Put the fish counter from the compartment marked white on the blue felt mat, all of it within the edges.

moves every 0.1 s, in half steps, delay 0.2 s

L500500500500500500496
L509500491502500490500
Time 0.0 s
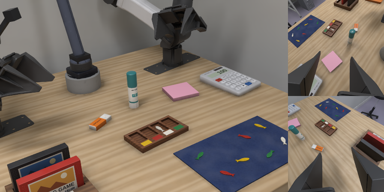C527 R444581426577562482491482402075 L514581487474563426410512542075

L523498478504502474496
L531496462505506458500
L532490446506512447496
L534484436508514441500
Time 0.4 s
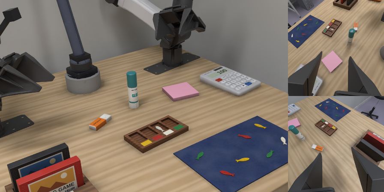C527 R444581426576562481491482402075 L513582487474564428412514545067

L530480431509516439496
L527484430510518440500
L522488433511520442496
L518492434512522444500
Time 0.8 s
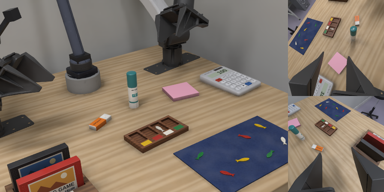C527 R444581426576562481491482402075 L512581481478573435425529559059

L513494437512528444496
L512496440511532442500
L509498443512534444496
L505502445514536443500
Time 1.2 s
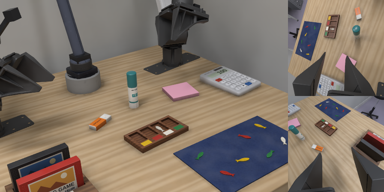C527 R444581426576562481491482402075 L512582473486582444441538571051

L504504446514538445496
L501504445512538444500
L501506445514538445496
L502510446514538445500
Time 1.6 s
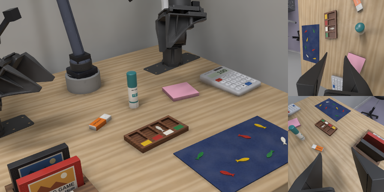C527 R444581426576562481491482402075 L511583466496588453463543582043

L504512446516540444496
L506516447516540444500
L508518450518540443496
L507520453518540443500
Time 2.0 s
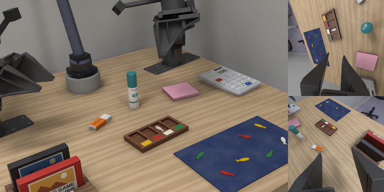C527 R444581426576562481491482402075 L509584458508590458487543590035

L505520454518540443496
L504520452518540443500
L504522452518540443496
L505526449515540442500
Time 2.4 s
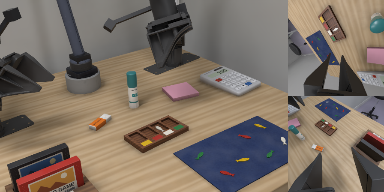C527 R444581426576562481491482402075 L508587450521590462513536592027

L504528446515542442495
L501532445514542443500
L499534441514542443496
L495534441509538448500
